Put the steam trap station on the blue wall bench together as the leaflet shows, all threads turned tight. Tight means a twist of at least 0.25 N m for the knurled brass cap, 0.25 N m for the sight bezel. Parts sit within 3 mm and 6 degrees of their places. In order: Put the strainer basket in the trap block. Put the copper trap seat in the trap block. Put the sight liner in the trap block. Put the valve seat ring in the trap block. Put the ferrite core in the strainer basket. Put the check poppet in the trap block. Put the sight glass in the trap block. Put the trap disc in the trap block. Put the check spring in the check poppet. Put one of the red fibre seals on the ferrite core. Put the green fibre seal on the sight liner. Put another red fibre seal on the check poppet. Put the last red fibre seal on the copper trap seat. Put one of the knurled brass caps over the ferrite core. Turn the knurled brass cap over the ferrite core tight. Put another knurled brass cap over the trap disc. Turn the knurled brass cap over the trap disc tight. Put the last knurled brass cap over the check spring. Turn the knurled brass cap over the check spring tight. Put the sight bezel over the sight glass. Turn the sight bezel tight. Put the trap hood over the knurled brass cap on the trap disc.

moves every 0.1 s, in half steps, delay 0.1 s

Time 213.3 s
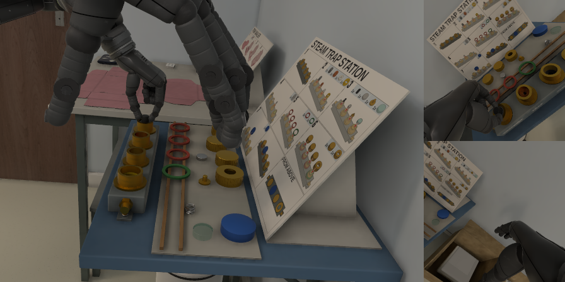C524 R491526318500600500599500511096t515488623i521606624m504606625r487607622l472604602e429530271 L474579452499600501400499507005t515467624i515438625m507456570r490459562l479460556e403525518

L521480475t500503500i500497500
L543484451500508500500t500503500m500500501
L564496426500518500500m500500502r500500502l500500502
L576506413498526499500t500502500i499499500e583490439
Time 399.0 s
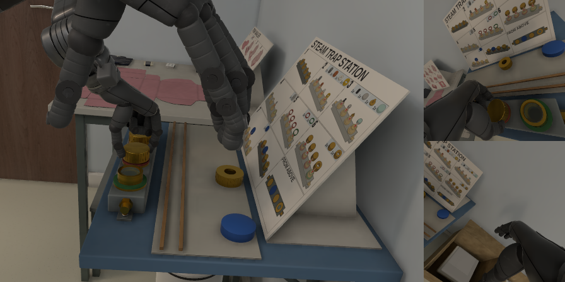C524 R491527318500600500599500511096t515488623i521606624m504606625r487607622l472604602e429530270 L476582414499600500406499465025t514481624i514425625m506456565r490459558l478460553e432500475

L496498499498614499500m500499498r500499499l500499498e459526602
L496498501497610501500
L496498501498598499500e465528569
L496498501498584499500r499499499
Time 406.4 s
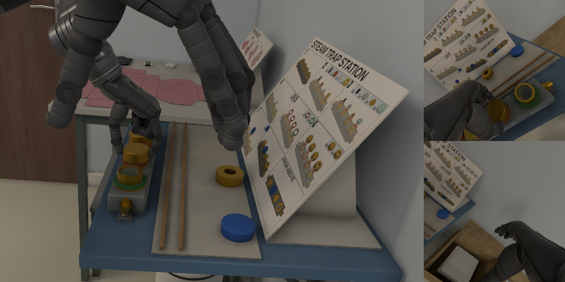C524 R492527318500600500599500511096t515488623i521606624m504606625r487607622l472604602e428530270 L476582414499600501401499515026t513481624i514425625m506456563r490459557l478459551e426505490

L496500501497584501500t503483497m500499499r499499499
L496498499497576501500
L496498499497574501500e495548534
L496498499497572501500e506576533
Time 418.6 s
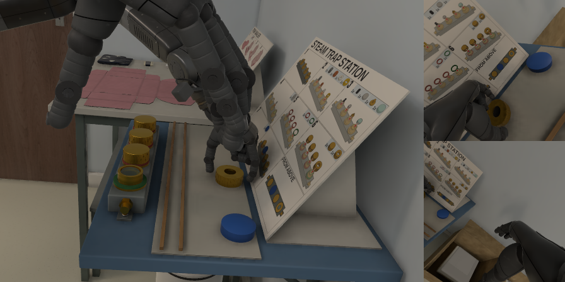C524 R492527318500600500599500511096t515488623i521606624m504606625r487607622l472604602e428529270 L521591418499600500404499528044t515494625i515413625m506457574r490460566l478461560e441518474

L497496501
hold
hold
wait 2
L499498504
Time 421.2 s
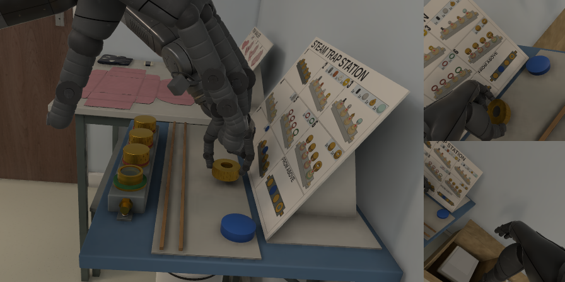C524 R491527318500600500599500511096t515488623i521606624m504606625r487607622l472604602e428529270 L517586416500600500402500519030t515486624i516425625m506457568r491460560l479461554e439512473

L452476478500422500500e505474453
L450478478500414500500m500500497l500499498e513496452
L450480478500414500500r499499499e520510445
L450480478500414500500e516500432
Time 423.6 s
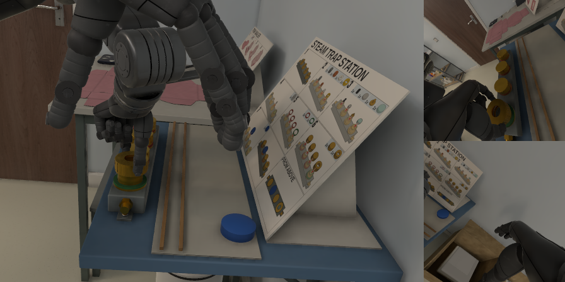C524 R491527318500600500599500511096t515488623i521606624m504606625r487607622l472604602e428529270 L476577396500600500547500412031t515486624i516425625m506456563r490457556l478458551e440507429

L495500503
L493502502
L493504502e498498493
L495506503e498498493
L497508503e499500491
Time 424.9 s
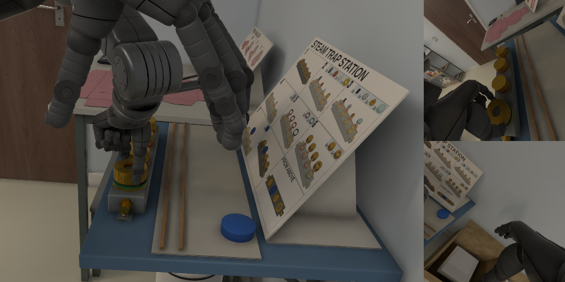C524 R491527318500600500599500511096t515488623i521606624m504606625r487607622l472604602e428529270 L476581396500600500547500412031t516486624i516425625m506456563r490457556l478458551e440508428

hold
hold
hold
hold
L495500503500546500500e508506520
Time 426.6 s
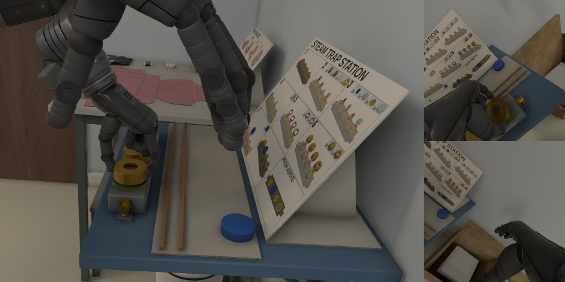C524 R492527318500600500599500511096t515488623i521606624m504606625r487607622l472604602e428529270 L476581396499600501404499529030t516484624i515422625m506455563r490457556l478458551e438518480

L493498502498598499500
L493498502498590499500t499486498
L493500502497588501500
L495498503499584502500
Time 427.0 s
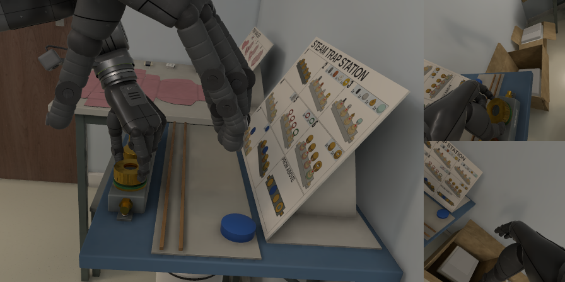C524 R492527317500600500599500511096t515488623i521606624m504606625r487607622l472604602e428529270 L476581395500600501440500580030t514483624i515422625m506455563r490457556l478458551e435524489

L495498503499588502500e515582499
L495498503499592502500e525610481
L494500504499600502500t503485498
L494500504499608502500
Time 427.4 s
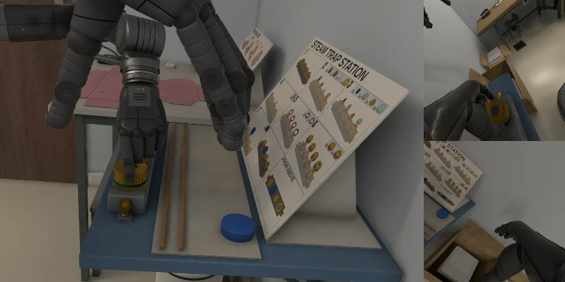C524 R492527318500600500599500511096t515488623i521606624m504606625r487607622l472604602e428529270 L476581396500600500498500600030t513484624i515422625m506455563r490457556l478458551e439541486

L495500503500610500500
L495498503499576502500
hold
L494498504
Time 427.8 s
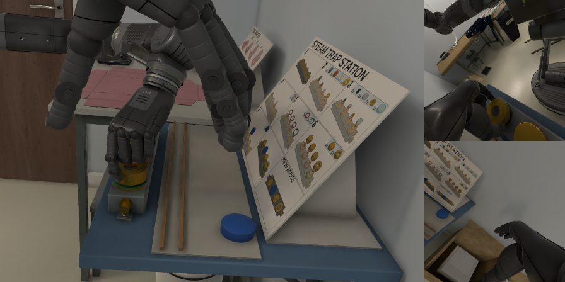C524 R492527317500600500599500511096t515488623i521606624m504606625r487607622l472604602e428529270 L476581395500600500548501587031t514485624i515423625m506455563r490457556l478458551e444545475

hold
hold
L497496501500500500500
hold
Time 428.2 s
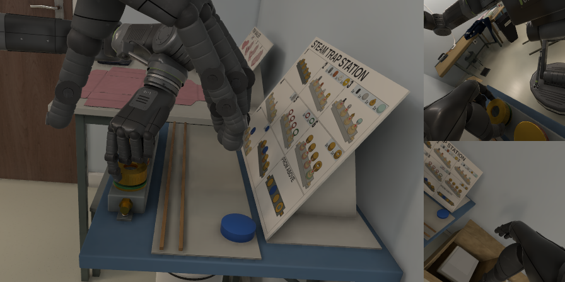C524 R492527318500600500599500511096t515488623i521606624m504606625r487607622l472604602e428529270 L476581395500600500549500587031t514485624i515423625m506455563r490457556l478458551e444545475

hold
hold
L497496501500500500500
Lt504483497i502520496
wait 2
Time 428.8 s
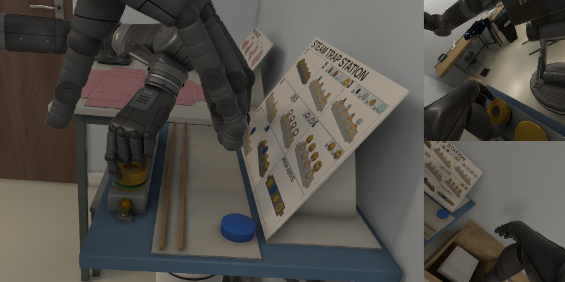C524 R492527318500600500599500511096t515488623i521606624m504606625r487607622l472604602e428529270 L476581395500600499549501587031t515485624i515424625m506455563r490457556l478458551e444545474

L496500505500494500500t502488499i501514498
L494500504502490501500t500496500i500504500
L494500504t500501500i500499500
L496500505500490500500t501501500i500499500
L499500504501454498500t502502500i501498500
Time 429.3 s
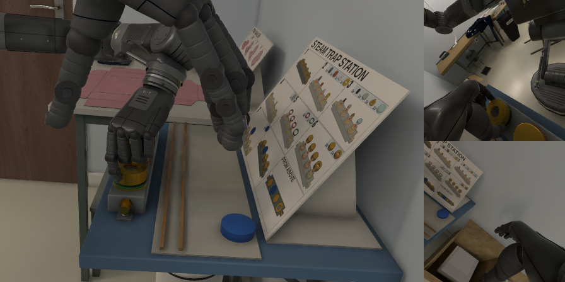C524 R491527318500600500599500511096t515488623i521606624m504606625r487607622l472604602e428529270 L476581395499600500546500589034t513487624i514422626m506455563r490457556l478458551e444545476

L499498504501412498500t501502500i501498500
L497496503500394500500t501506500i501494500m500501502r500501502l500501501e465464569
L497496503498398499500t500504500i500494500m500502506r500502504l500502504e470448553
L498496499498404499500t500502500m500502507r500504505l501503504
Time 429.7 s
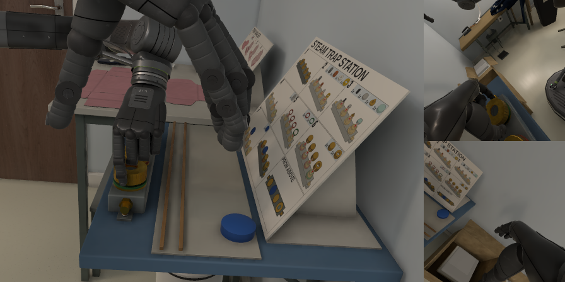C524 R491527318500600500599500511096t515488623i521606624m504606625r487607622l472604602e428529270 L476581396499600501491499600040t515491624i515417626m506455564r490457557l478459552e438539488

L498498499498410499500i499499500m500501507r500501505l501501505
L498496499498412499500m500500505r500500504e492438499
L497498501500410500500i500501500r500499503l500500503
L497498501501408498500m500499502r500500502
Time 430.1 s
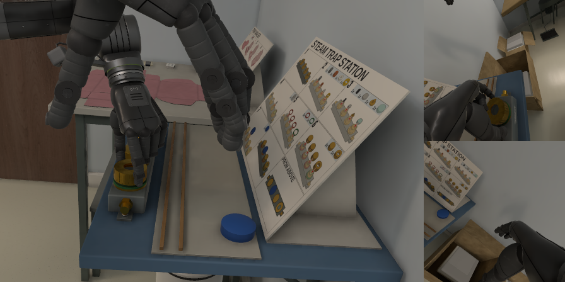C524 R492527318500600500599500511096t515488623i521606624m504606625r487607622l472604602e428529270 L476581396499600500435499576041t515492624i515414626m506457573r490459563l479461557e436528489

L497498501501402498500r500500502l500500502
L498498499500392500500e532472428
L498498499500384500500
L498498499500382500500r500501501e534474393
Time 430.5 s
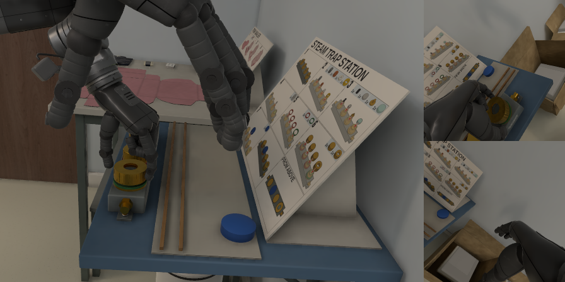C524 R491527318500600500599500511096t515488623i521606624m504606625r487607622l472604602e428529270 L476581396499600500401499516041t515492624i515415626m506456574r490459565l478461559e441523476

L499496502503380499500l501500500
L497496503502380501500e523480390
L495500503502380501500e508460385
L497498501502380501500e501464393
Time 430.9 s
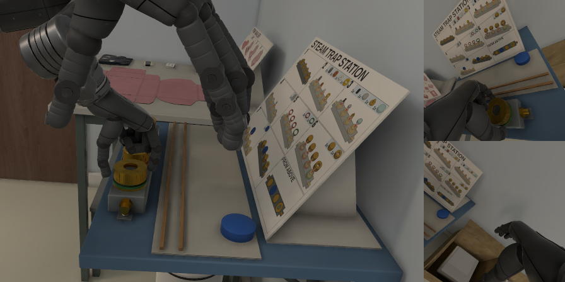C524 R491527317500600500599500511096t515488623i521606624m504606625r487607622l472604602e428529270 L476581396500600499421500439041t515492624i515415626m506456574r490460566l479461559e445518455

L497494501502380501500e510510411
L496500501499382502500e512536430
Re502502501 L495500503499392502500e504518442
Re501502498 L497498503500414500500e496496453
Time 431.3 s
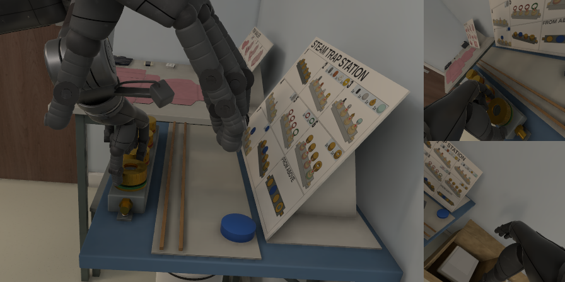C524 R491527317500600500599500511096t515488623i521606624m504606625r487607622l472604602e429529270 L476581396500600500491500400041t515492624i515415626m506456574r490460566l479461559e446520441

Re499502497 L496498501502438501500e493488464
L496500501502450501500e478454451
L497498501500454500500e464428436
L499494502499462497500e467440441
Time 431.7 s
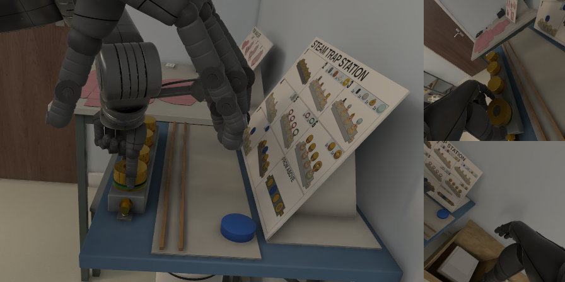C524 R491527318500600500599500511096t515488623i521606624m504606625r487607622l472604602e429530271 L475582396499600501534501406041t515492624i515415626m506456574r490460566l479461559e442512431

L499492502498480499500
L497498503497494501500
hold
hold
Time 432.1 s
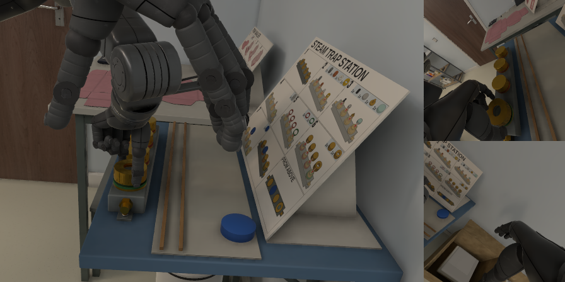C524 R491527318500600500599500511096t515488623i521606624m504606625r487607622l472604602e429530271 L476581396500600500546500411041t515492624i515415626m506456574r490460566l479461559e440508428

hold
hold
L496498501
L496498501
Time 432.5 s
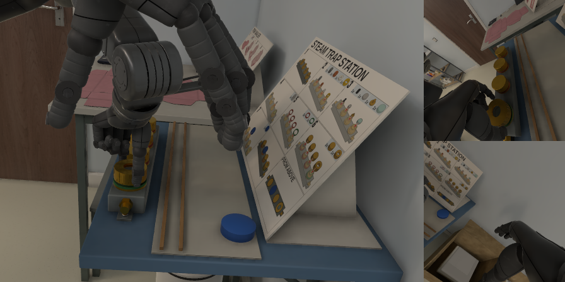C524 R491527318500600500599500511096t515488623i521606624m504606625r487607622l472604602e429530271 L476581396500600500546500411041t515492624i515415626m506456574r490460566l479461559e440508428

hold
hold
L498498499500504500500t500495500i500504500
L501498498500506500500
L501498498500506500500i500504500
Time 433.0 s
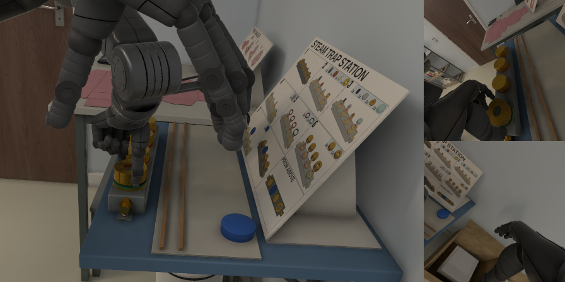C524 R491527318500600500599500511096t515488623i521606624m504606625r487607622l472604602e429530271 L475581395499600500545500411038t515489624i515417626m506456574r490460566l479461559e440508428

Lt500497500i500505500
Lt500497500i500505500
Lt500497500i500500499
Lt500501500i500501500
L497498501500508500500t501494499i501507499m500500499r500500499
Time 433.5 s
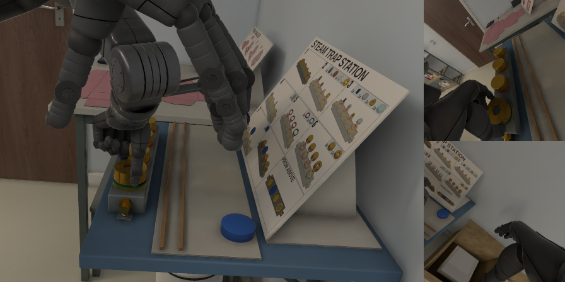C524 R491527318500600500599500511096t515488623i521606624m504606625r487607622l472604602e429530271 L476581395499600500543500410033t515486624i515420625m506456574r490460566l479461559e440508428

L497498503500546500500t501488499i501515499m500500497r500500497l500500497e508506526
L497500503500588500500t501483497i502518497e520520557
L497500503500612500500m500500497r500500497e526534576
L497500501498618499500t500482497i502519497m500500497r500500497l501499498e526546582
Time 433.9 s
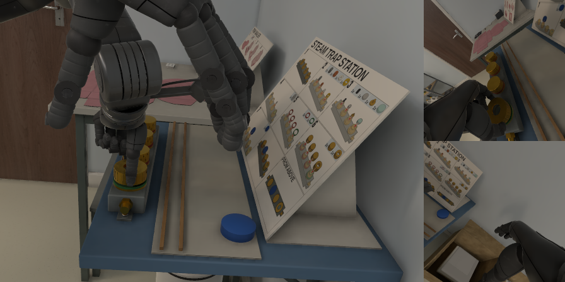C524 R491527317500600500599500511096t515488623i521606624m504606625r487607622l472604602e429530271 L476581395499600501505501400030t515484624i515422625m506456571r490460563l479461557e443511437

L498498499498618499500m500500497r500500497l501499498
L498498499498618499500m500500497r500500497l501499498
L497498497500618500500m500500497r500500497l500500498
L496498499500618500500
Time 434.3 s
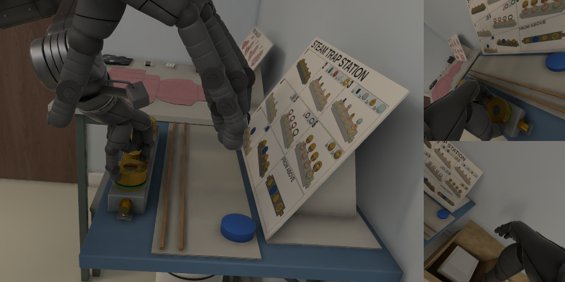C524 R492527318500600500599500511096t515488623i521606624m504606625r487607622l472604602e429530271 L476581396499600500431500428030t514484624i514422625m506456567r490460560l479459554e444513454

L496498499498618499500m500500497r500499498l500500498
L496498499497618501500
L496498499497618501500
L496498499497618501500t503484498m500499498r500499499l500499499e469530597
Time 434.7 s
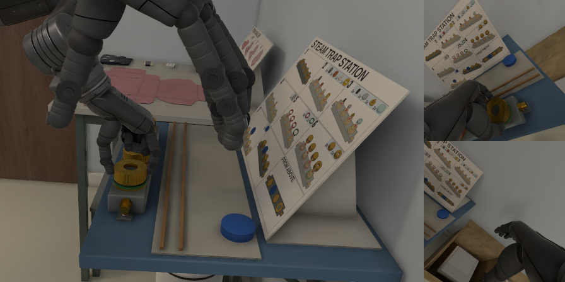C524 R492527318500600500599500511096t515488623i521606624m504606625r487607622l472604602e429530270 L476581396500600501400500501030t513483624i514421625m506456564r490459558l479460552e440516475

Re499496497 L494498498497608501500
L494498498497596501500
L494498498497588501500r499499499
L494500498497586501500
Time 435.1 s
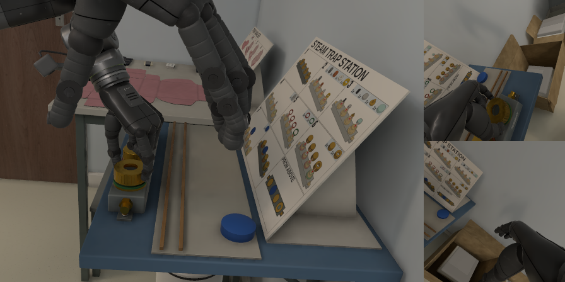C524 R492527318500600500599500511096t515488623i521606624m504606625r487607622l472604602e428529270 L476581396501600501425500566030t513483624i514421625m506455563r490459557l478459551e435521487

L495498496499584502500e506558513
L495498496499584504500e520594496
L494500498499590504500t505482497r500499499e528616478
L494500500499598504500
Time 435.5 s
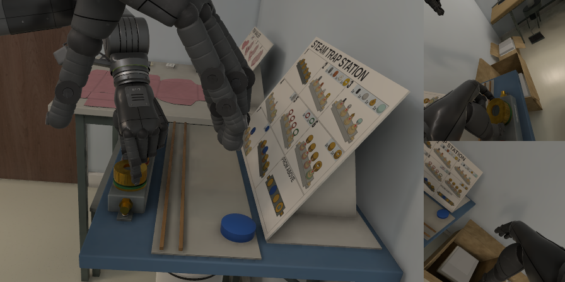C524 R491527318500600500599500511096t515488623i521606624m504606625r487607622l472604602e429530270 L476581395501600501474500597031t513485625i514423626m506455562r490458556l478458551e438537488

L492500499501606504500
L492500498501608504500
L490498499501576504500
hold
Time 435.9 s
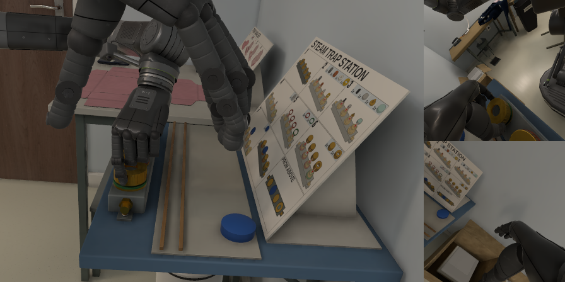C524 R492527317500600500599500511096t515488623i521606624m504606625r487607622l472604602e429530270 L477581395501600500543500591031t515485625i514423625m506455562r490457556l478458551e444545475

L491498501
hold
hold
L497498501500500500500
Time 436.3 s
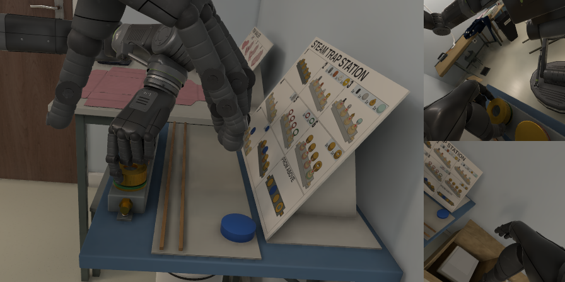C524 R491527318500600500599500511096t515488623i521606624m504606625r487607622l472604602e429530270 L476581395501600500548499587031t514486625i514424625m506455562r490457556l478458551e444545475

hold
hold
L495498503t501480497i502517497
L497498501500500500500
hold
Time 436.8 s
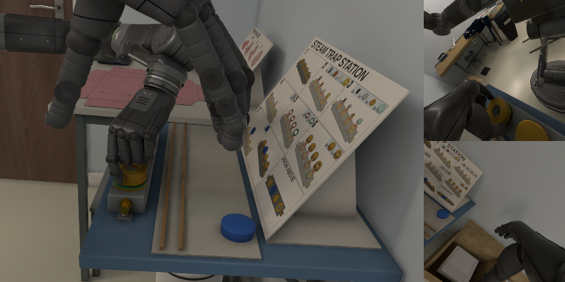C524 R491527318500600500599500511096t515488623i521606624m504606625r487607622l472604602e429530270 L477581395502600500549499587031t515485625i515423626m506455562r490457556l478458551e444545475

hold
hold
L495498503501496503500t501487498i502512498
L491498501501492504500t500496500i500503500
Lt500501500i500499500
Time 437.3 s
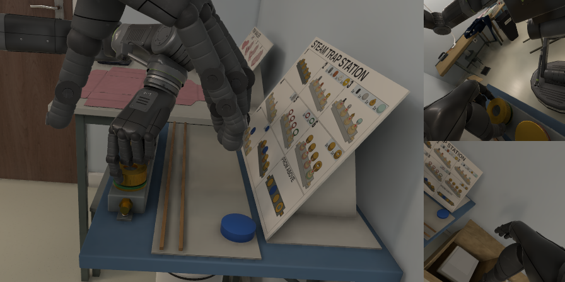C524 R492527318500600500599500511096t515488623i521606624m504606625r487607622l472604602e429530270 L476581395501600500546500589032t513486625i515423626m506455562r490457556l478458551e444545475

L493498502499490502500t501501500i500499500
L495500503500454500500t502501500i500498500
L497500503500414500500t501501500i500497500
L497498503500396500500t501505500i500493500m500501502r500501502l500501502e465464571
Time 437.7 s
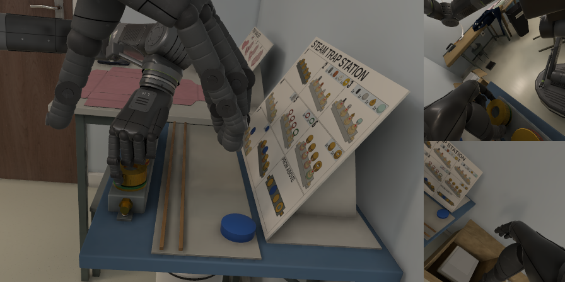C524 R491527317500600500599500511096t515488623i521606624m504606625r487607622l472604602e429530270 L476582395500600501518499598036t514489625i515421626m506455562r490457556l478458551e441545482

L497496501498400499500t501505500m500501507r500501504
L497496501499406497500t501502500m500502507l501502505e476438536
L498498499500410500500m500501507r500501506l501501503
L497496501500410500500t500499500m500500505e494442500
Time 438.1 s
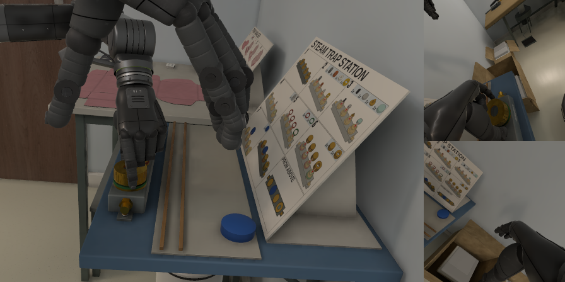C524 R491527318500600500599500511096t515488623i521606624m504606625r487607622l472604602e429530270 L476582395500600501454499589041t515492625i515415626m506457570r490459561l479461556e436534489

L497496501500410500500r500501505l500500502
L497496501499408497500t500499500r500500502
L498496499498402499500m500500501r500500502l500500502e520464450
L497498501500392500500l500500502
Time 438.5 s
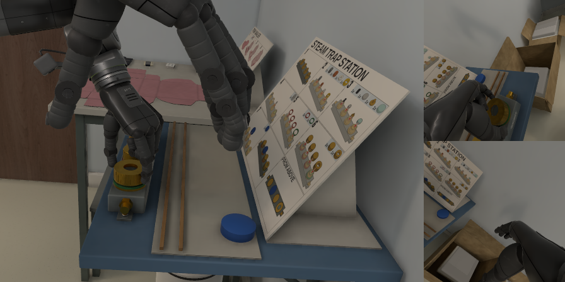C524 R491527318500600500599500511096t515488623i521606624m504606625r487607622l472604602e429530271 L476582395499600500410500544041t515492625i515415626m506457574r490460565l478461558e438526484

L500498500500384500500
L500500500502380501500e537482392
L499498502503378499500l501500501
L497498503502380501500e522478387
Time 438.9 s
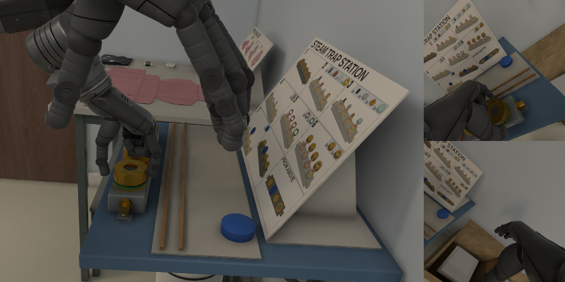C524 R492527317500600500599500511096t515488623i521606624m504606625r487607622l472604602e429530270 L476581395500600499406500466040t515491625i515415626m506457574r490460566l478461559e445522465

L495498503502380501500e505456386
L497496501502380501500
L496496501502380501500
L496500501499382502500e510532430
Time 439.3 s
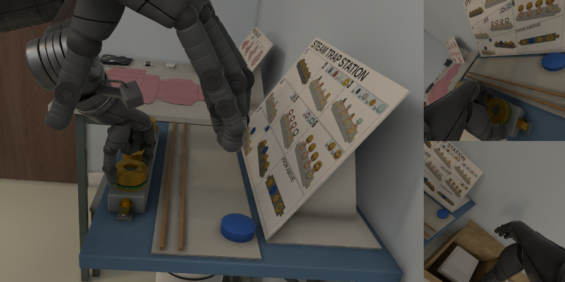C524 R491527317500600500599500511096t515488623i521606624m504606625r487607622l472604602e429530271 L476581395500600500461500408040t515491625i515415626m506457574r490460566l479461560e446519446

Re502500501 L497498503499392502500e501510439
L497498503500412500500e496494453
L496496501502434501500e486474458
L494500500502444501500e473444441
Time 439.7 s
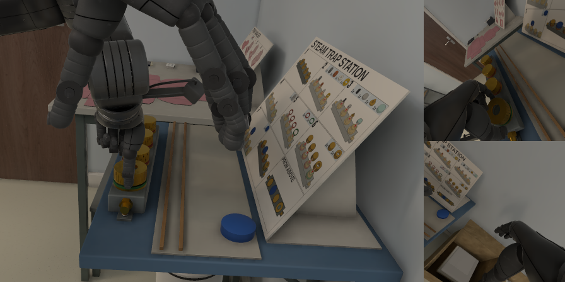C524 R492526318500600500599500511096t515488623i521606624m504606625r487607622l472604602e429529271 L476581395500600500523500403040t515491625i515415626m506457574r490460566l479461560e445518436

L497498501500450500500e460428435
L501494503499468497500e469448454
hold
L497498503497498501500
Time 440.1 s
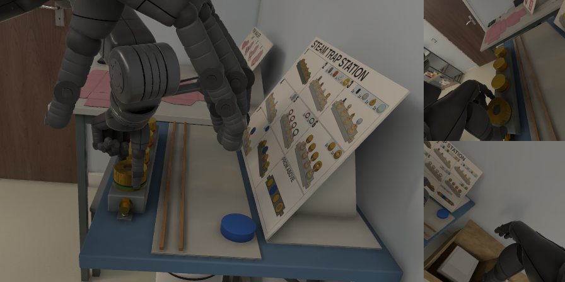C524 R491527317500600500599500511096t515488623i521606624m504606625r487607622l472604602e429530271 L476581395500600501545500411040t515491625i515415626m506457574r490460566l479461560e440508428

L499498504
hold
Lt500501500
L496498501500504500500t500496500i501504500
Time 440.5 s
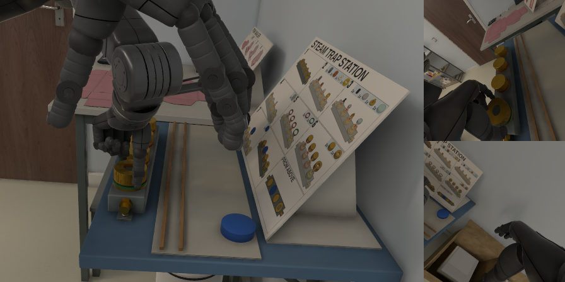C524 R492527318500600500599500511096t515488623i521606624m504606625r487607622l472604602e429530271 L476581395500600500546500411041t515491625i515415626m506457574r490460566l479461560e440508428

L496498501500506500500
L497498503500506500500i500504500e504506501
Lt500497500i500505500
L499498502500502500500t500497500i500505500
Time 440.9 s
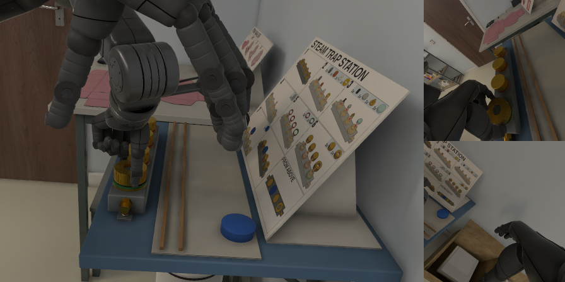C524 R491527318500600500599500511096t515488623i521606624m504606625r487607622l472604602e429530271 L476581395499600500543500410034t515487625i515420626m506457574r490460566l479461560e441509429

Lt500497500i500505500
L497498501
Lt501491499i501511499m500500498r500500498l500500498
L497498501500528500500t501485498i502517497m500500497r500500497e504504514
L497500501500572500500t501484498i502518497m500500497r500500497l501500497e512512540
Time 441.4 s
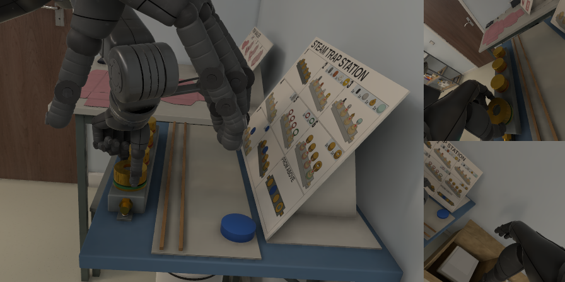C524 R491527318500600500599500511096t515488623i521606624m504606625r487607622l472604602e429530271 L476581395499600500537500407031t515485624i515422626m506457572r490460564l479461558e441509429

L497500501500606500500t501482497i502520496m500500497r500500497e522528570
L497498501500618500500m500500497r500500497l501500498e526544582
L500498500498618499500m500500497r500500497l500500498e517532585
L500498500498620499500m500500497r500500497l500500498
